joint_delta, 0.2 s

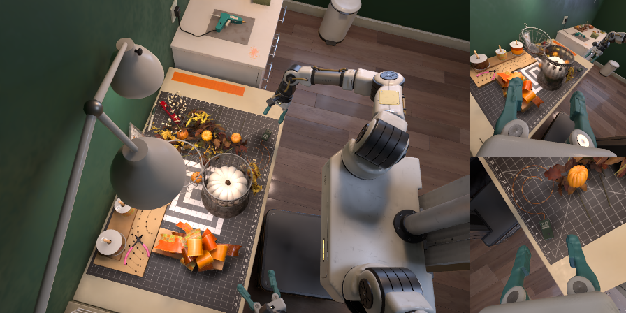R joints 114 106 67 94 99 -65 -89, 295 -450 123, 19 39 -90, 91 -42 1, 54. L joints 98 43 52 143 48 44 26, 330 189 362, 48 -80 -37, -86 -50 -3, 72. Torso joints 701. Camera 432 211 1217, 0 -39 -92, -99 -13 6

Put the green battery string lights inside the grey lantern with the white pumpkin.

R490506484474490503472500 L500500500500500500500500
